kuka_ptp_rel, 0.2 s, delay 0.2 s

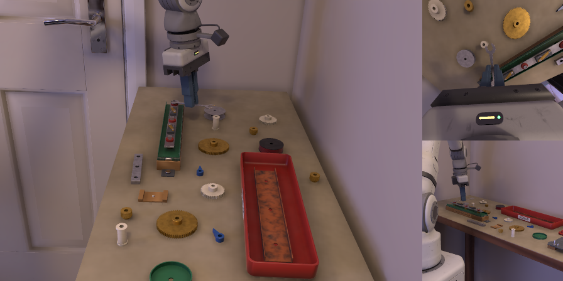R joints -22 29 99 -7 47 71, 587 196 62, 11 -5 -99, -69 -72 -4, 6. Torso joints 435. Base. Camera 367 -688 444, 26 85 -47, 96 -27 5

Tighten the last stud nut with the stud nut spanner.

PTP_REL {A1 -0.11, A2 -0.16, A3 0.28, A4 -0.70, A5 0.26, A6 3.80}
GRIP(0.0)
